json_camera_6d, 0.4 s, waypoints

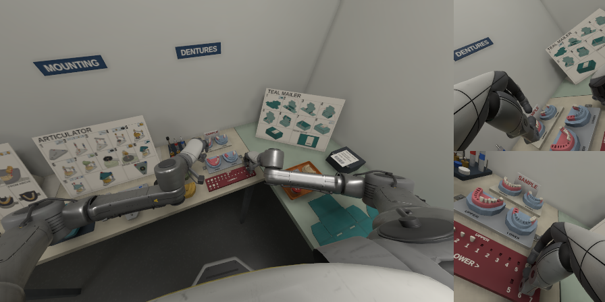R 109 94 818, -14 68 72, -32 -72 61, 0, tips 18 38 121, 19 63 122, 7 47 74, -10 45 66. L -93 9 663, 16 20 97, -27 95 -15, 0, tips 18 -39 122, 19 -63 124, 7 -47 80, -11 -43 71. Base. Head -12 48. Camera 1526, 0 -66 -75
{"right": {"position": [0.109, 0.094, 0.818], "rotation": [-0.936, 0.145, -0.321, -0.322, -0.720, 0.614], "gripper": 0.000, "thumb": [0.018, 0.038, 0.121], "index": [0.019, 0.063, 0.122], "middle": [0.007, 0.047, 0.074], "ring": [-0.010, 0.045, 0.066]}, "left": {"position": [-0.093, 0.009, 0.663], "rotation": [0.950, 0.235, -0.205, -0.268, 0.952, -0.150], "gripper": 0.000, "thumb": [0.018, -0.039, 0.122], "index": [0.019, -0.063, 0.124], "middle": [0.007, -0.047, 0.080], "ring": [-0.011, -0.043, 0.071]}, "base": [0.000, 0.000, 0.000], "head": [-0.216, 0.843]}

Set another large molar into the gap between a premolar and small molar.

{"right": {"position": [0.109, 0.091, 0.814], "rotation": [-0.936, 0.145, -0.320, -0.322, -0.721, 0.614], "gripper": 0.000, "thumb": [0.018, 0.039, 0.121], "index": [0.019, 0.063, 0.123], "middle": [0.007, 0.047, 0.073], "ring": [-0.010, 0.045, 0.065]}, "left": {"position": [-0.093, 0.009, 0.663], "rotation": [0.950, 0.235, -0.205, -0.268, 0.952, -0.150], "gripper": 0.000, "thumb": [0.017, -0.039, 0.123], "index": [0.018, -0.062, 0.124], "middle": [0.007, -0.047, 0.080], "ring": [-0.011, -0.044, 0.072]}, "base": [0.000, 0.000, 0.000], "head": [-0.216, 0.843]}
